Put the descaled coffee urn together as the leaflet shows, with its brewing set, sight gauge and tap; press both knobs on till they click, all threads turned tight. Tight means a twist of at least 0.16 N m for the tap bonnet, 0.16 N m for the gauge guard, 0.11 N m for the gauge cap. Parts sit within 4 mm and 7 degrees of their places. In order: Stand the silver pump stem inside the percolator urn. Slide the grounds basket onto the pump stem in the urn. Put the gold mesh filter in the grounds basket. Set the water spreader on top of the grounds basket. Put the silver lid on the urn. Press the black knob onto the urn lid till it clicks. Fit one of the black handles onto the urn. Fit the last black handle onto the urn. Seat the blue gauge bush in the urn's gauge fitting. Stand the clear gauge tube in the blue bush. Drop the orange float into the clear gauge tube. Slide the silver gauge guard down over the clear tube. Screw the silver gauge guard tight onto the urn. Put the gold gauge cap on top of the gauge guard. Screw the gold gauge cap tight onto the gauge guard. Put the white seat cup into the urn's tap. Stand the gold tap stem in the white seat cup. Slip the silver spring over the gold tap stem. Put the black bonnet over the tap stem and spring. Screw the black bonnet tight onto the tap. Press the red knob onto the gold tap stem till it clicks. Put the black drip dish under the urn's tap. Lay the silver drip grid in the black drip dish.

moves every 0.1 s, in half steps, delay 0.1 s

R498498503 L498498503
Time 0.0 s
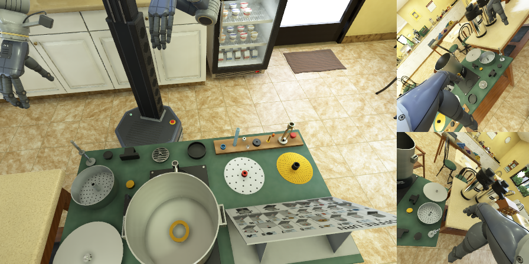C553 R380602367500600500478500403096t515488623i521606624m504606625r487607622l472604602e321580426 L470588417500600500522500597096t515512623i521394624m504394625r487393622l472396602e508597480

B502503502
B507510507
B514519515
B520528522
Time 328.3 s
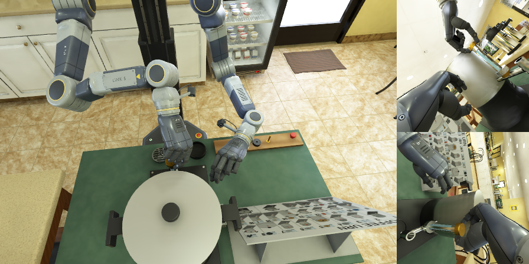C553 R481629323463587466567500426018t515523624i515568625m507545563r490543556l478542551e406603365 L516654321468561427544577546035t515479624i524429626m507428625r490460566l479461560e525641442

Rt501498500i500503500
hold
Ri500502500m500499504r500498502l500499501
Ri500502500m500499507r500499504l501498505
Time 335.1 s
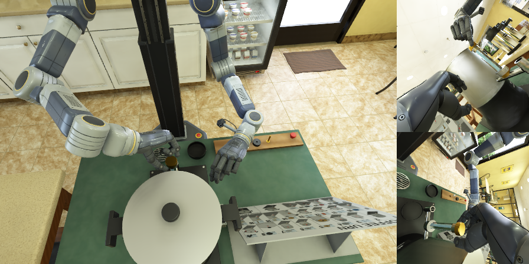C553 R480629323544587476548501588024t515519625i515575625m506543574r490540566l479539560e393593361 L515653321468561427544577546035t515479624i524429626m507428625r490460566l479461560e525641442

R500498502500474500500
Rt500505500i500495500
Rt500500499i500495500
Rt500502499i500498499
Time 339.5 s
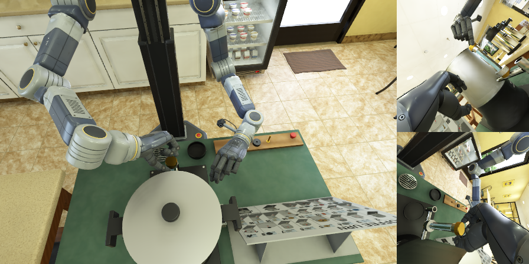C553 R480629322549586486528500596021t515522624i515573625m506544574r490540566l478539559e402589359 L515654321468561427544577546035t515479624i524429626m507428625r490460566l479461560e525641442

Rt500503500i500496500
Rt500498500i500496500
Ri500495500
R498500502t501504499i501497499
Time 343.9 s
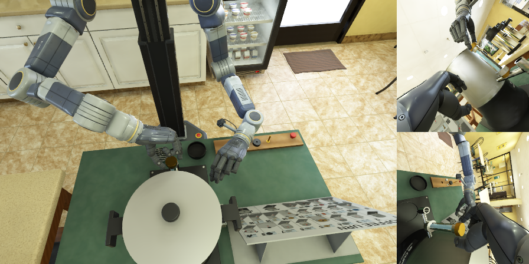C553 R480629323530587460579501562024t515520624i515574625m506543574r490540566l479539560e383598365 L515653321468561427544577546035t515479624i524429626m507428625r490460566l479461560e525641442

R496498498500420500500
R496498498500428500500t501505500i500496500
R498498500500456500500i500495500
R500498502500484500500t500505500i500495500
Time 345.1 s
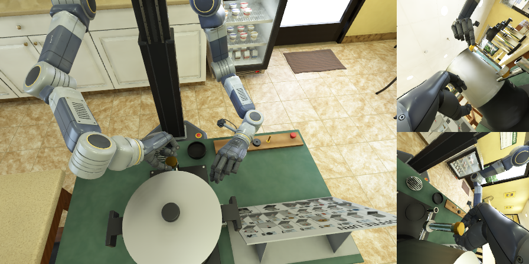C553 R480629322548587485529500596016t515525624i515568625m507544570r490540562l479539557e398590359 L516653321468561427544577546035t515479624i524429626m507428625r490460566l479461560e525640442

R499498510498574500500m500500497r500500497l500500498
R501498510500580498500m500500497r500500497l500500498
R503500508500584498500e439524526
R505498509500584498500m500500497r500501498l500501498
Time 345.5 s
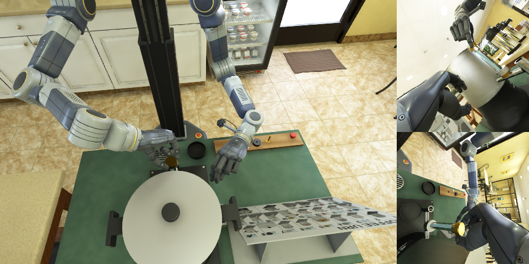C553 R480629323535587464570501571016t514525624i516568625m507544567r490540559l479539554e386597364 L515653321468561427544577546035t515479624i524429626m507428625r490460566l479461560e525641442

R505498509500580498500e480516514
R507498509500578498500e505524511
R507498507500578498500t504513497m500501498r499501499l500501499e524520503
R510498505498582500500
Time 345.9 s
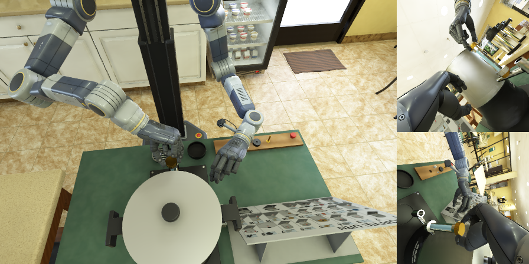C553 R481629323505587451599500511016t513525624i515568625m507544564r490541557l479540552e382601367 L515653321468561427544577546035t515479624i524429626m507428625r490460566l479461560e525640442

R510498505498584500500
R510498503498594498500r500502499l500501499
R512498499498606498500t504512498i501490498r500501499e616494484
R510496501498584500500t502506499i501495499
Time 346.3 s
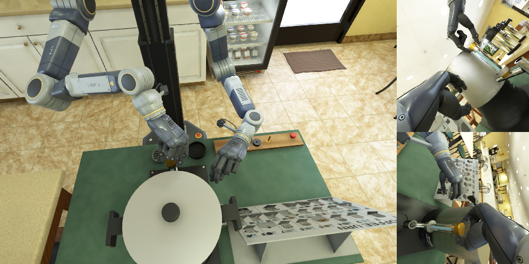C553 R481629323474587458585500447016t514525624i515568625m507545562r490542556l478542551e400602364 L515653321468561427544577546035t515479624i524429626m507428625r490460566l479461560e525641442

R508494505498538500500t499500500i500501500r500499501l500499501
R504496504498510500500t500499500i500502500r500499501
Rt501498500i500503500
Rt501497500i500504500
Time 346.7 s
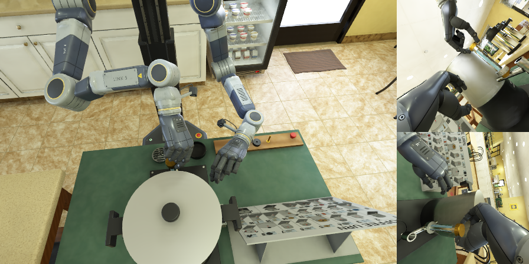C553 R482629323463587466567499426019t513522625i515569625m507545562r490541557l478541552e406601364 L516654321468561427544577546035t515479624i524429626m507428625r490460566l479461560e525641442

hold
Rm500500502r500500501l501500501
Rm500499506r500499504l501498503
R496500504500470500500t501500500i500501500m500498507l501498503
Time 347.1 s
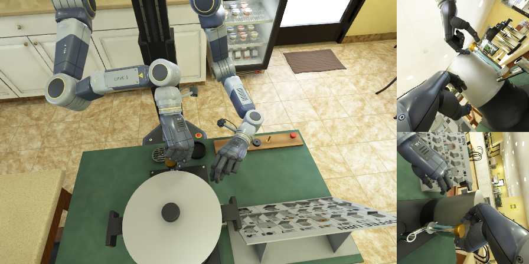C553 R482629323463587466567499425024t514520625i515573625m507545563r490541557l478541552e407601364 L516654321468561427544577546035t515479624i524429626m507428625r490460566l479461560e525641442

R491500507502422502500m500499507r500499506l501499505
R485500506500402500500m500500505e390504512
R485496504500406498500r500501503l500500503
R487498505500412500500r500500502
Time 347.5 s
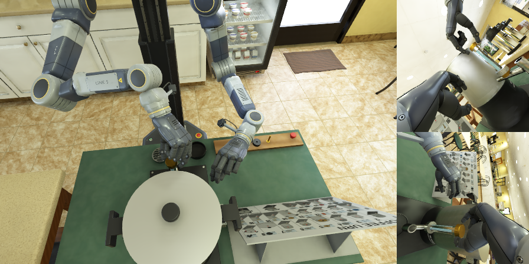C553 R481629323485586452596501471024t515520625i515574625m507543572r490540564l479539558e387602366 L515653321468561427544577546035t515479624i524429626m507428625r490460566l479461560e525641442

R492498501500418500500m500500501l500500501
R492498499502422498500m500500501r500500501
R492498497502422498500l500500501
R492498495500420498500
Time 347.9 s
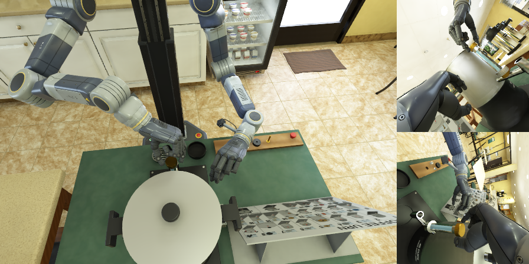C553 R480629323515587452595501531024t515520625i515574625m507543573r490540565l479539559e380599366 L515653321468561427544577546035t515479624i524429626m507428625r490460566l479461560e525641442

R492498497500416500500m500500501
R494498497500416500500
R496496496500420500500
R496498496500422500500
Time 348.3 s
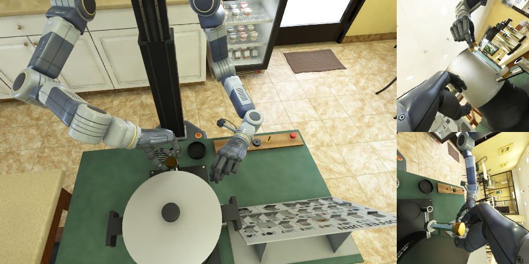C553 R480629323540586470559501581024t515520625i515574625m507543574r490540566l478539559e391595362 L515653321468561427544577546035t515479624i524429626m507428625r490460566l479461560e525641442

R498498498500432500500t500506500i499495500
R500496502500462500500
Rt500506500i500495500
Rt500501500
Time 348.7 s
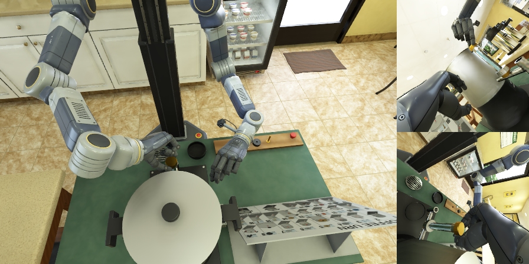C553 R481629323549586488524500597018t515524625i515570625m507543574r490540566l478539559e403589359 L516654321468561427544577546035t515479624i524429626m507428625r490460566l479461560e525641442

Rt500505499i501496499m500500499
Rt501510498i501492498m500500497r500500497l501500498
R498500502500510500500t501513497i501489498e488498499
R498500504500538500500i501490498m500500497r500500497l501501497e449522509
